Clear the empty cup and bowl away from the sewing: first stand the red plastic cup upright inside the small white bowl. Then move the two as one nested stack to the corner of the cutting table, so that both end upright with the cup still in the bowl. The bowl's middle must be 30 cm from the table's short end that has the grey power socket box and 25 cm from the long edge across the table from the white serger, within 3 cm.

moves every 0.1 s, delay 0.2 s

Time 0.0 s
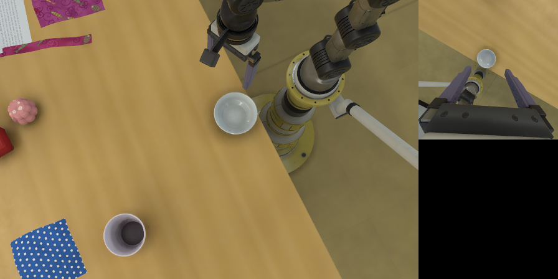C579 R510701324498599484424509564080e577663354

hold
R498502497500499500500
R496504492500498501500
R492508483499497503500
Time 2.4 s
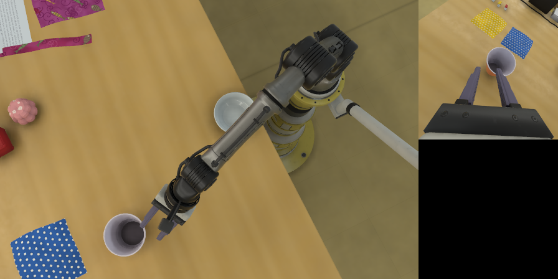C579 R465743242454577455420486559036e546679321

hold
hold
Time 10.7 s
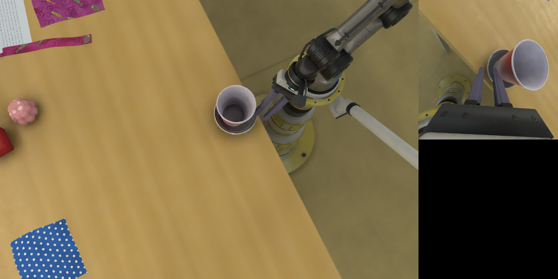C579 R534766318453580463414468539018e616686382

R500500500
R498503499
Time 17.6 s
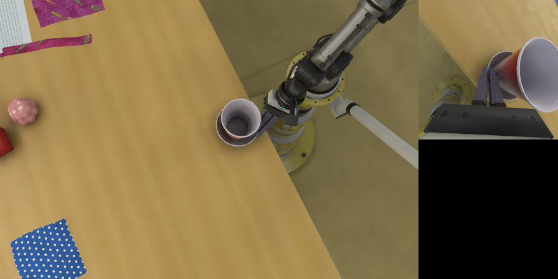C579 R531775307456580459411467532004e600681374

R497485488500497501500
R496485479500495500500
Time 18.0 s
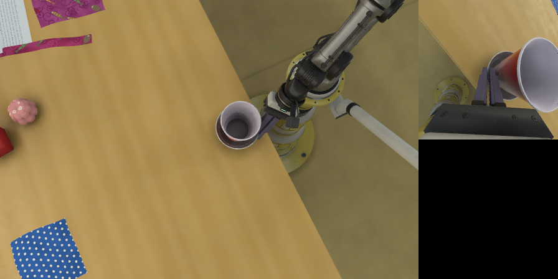C579 R530770304457580458410468529004e600680374

R493495453499491501500
R493498450499492500500
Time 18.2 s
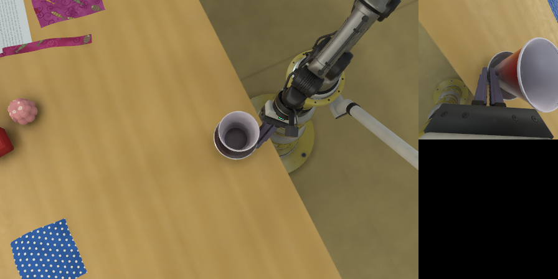C579 R529768296460581456408468524004e595678371

R493499450499492500500
R492499450499493501500
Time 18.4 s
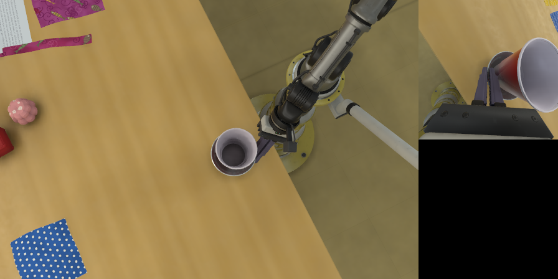C579 R528767285463580453407468518004e589676365

R492499450499494501500
R492499450500495500500
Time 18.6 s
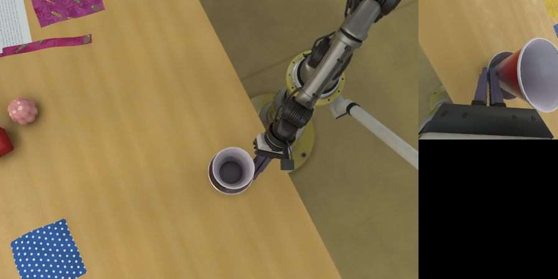C579 R526767274466580451406468512004e582676357

R492499450499495500500
R492500451499495501500
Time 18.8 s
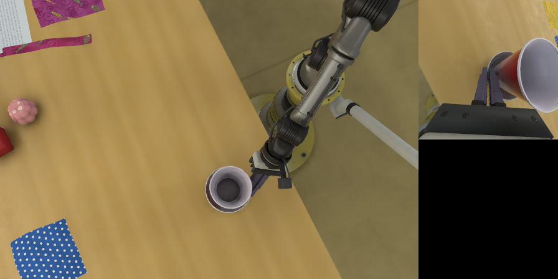C579 R524768263468580450406468508004e577676348

R492503455499496501500
R493506461
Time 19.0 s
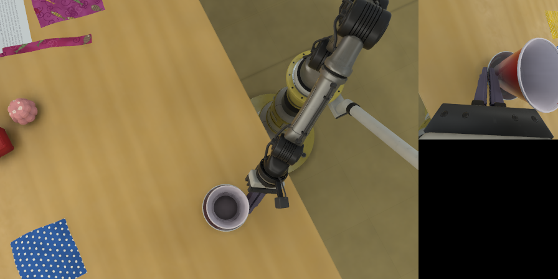C579 R522768252470581449405468505004e572677340

R495510471499498501500
R496512481
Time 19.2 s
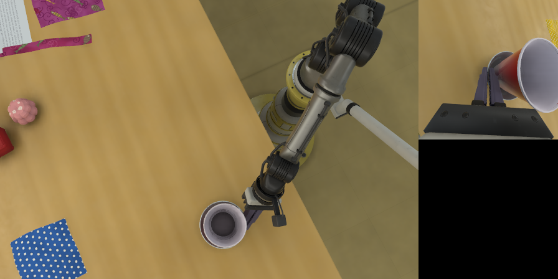C579 R521768245471580448405468502004e568679332

R498512490
R499509496500500500500
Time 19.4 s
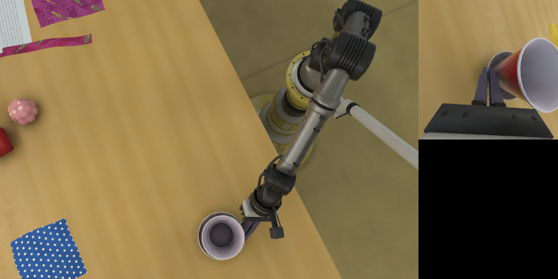C579 R520771237472580447405467501004e566681326

R499505499
hold
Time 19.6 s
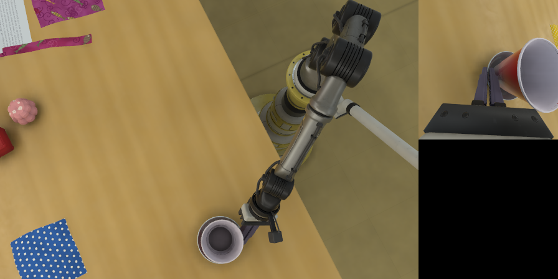C579 R519774235472580447406467501004e564683323

hold
R500501501500500500510
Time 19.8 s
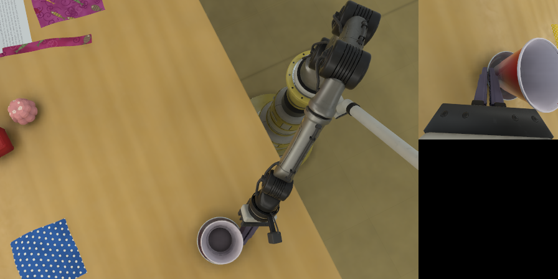C579 R519775235472580447405467501004e564683322

hold
hold
hold
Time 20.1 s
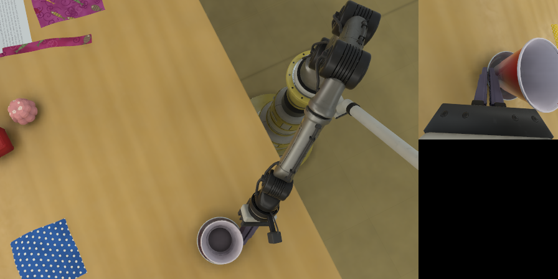C579 R519775235472580447405468501008e564683322

R500499501
R501496503
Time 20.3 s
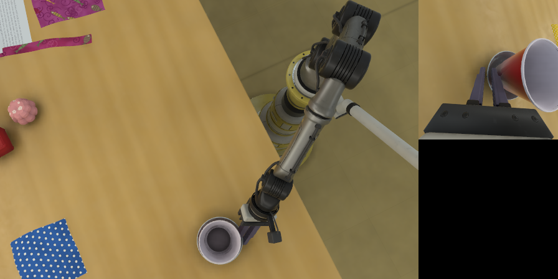C579 R519775235472580447405467501014e564683322

R503491506
R505485510
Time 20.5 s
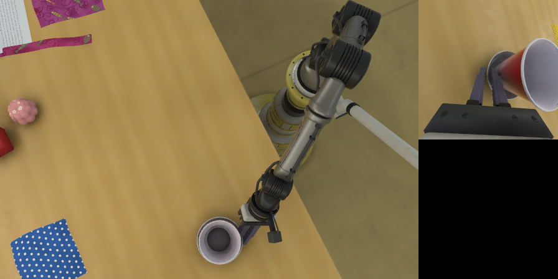C579 R519775235472580447405467501014e564683322

R508478514
R513473518500499500500
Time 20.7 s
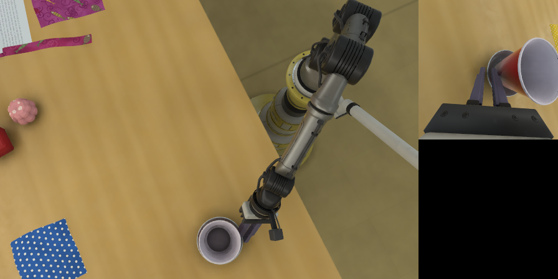C579 R520772237472580447405467501014e565682324

R517468520500498500529
R521468521501498500500
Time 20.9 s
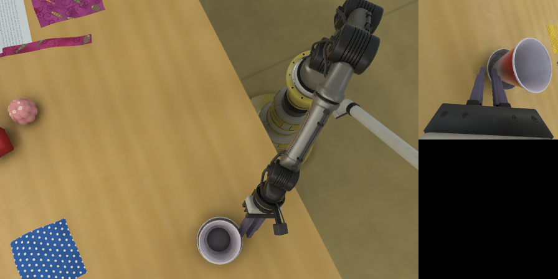C579 R522767240472580447405467501014e567680328

R524470520501497500538
R523474517500497500500
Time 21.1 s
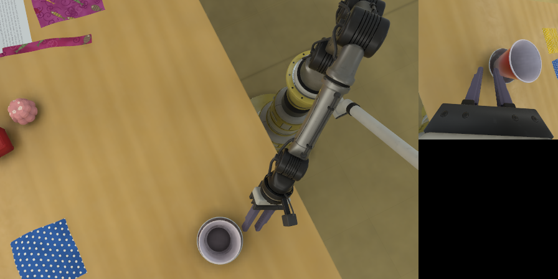C579 R525761244473580446406467500024e571677335

R519478514500497500517
R513485510
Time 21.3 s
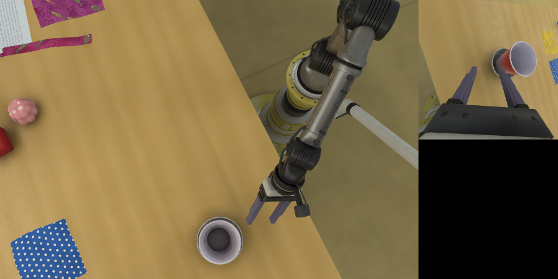C579 R532753249474580446406467497060e575674343

R508491507500498499500
R504496503
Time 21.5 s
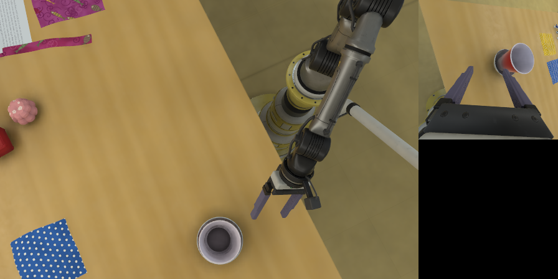C579 R536749252475580445406467495069e578673348

hold
R500500500
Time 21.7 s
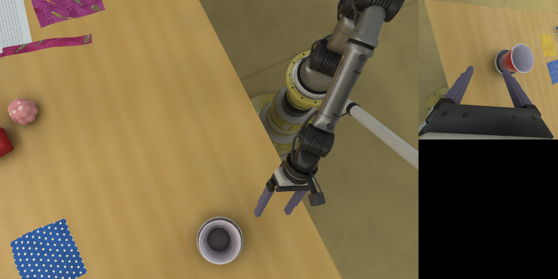C579 R537747253476580445406467494069e579672351

hold
hold
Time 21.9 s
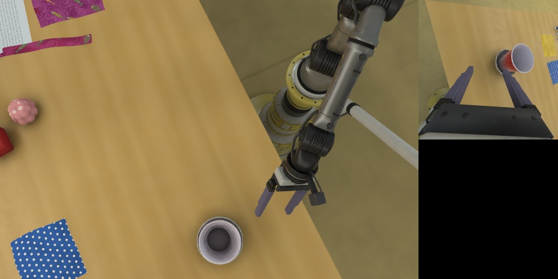C579 R537747253476580445406468494069e579672351

hold
hold
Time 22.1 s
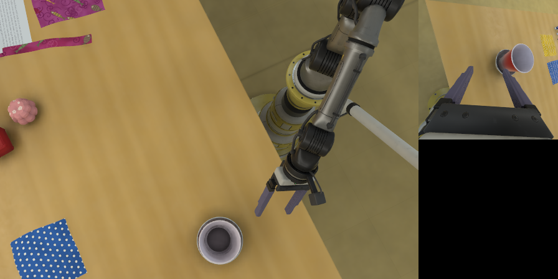C579 R537747253476580445406468494069e579672351

hold
hold
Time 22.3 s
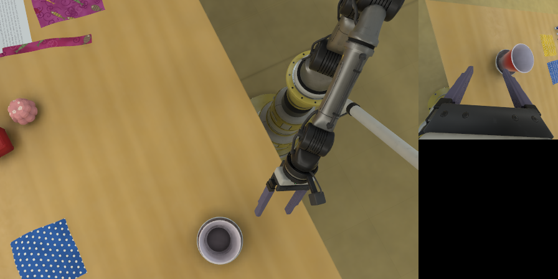C579 R537747253476580445406468494069e579672351

hold
hold
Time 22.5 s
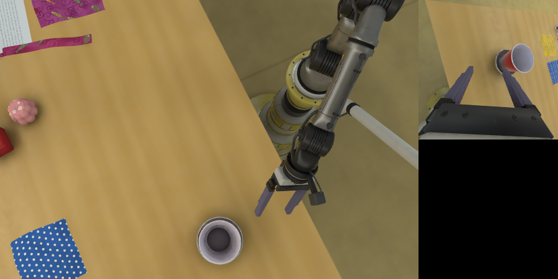C579 R537747253476580445406468494069e579672351

done
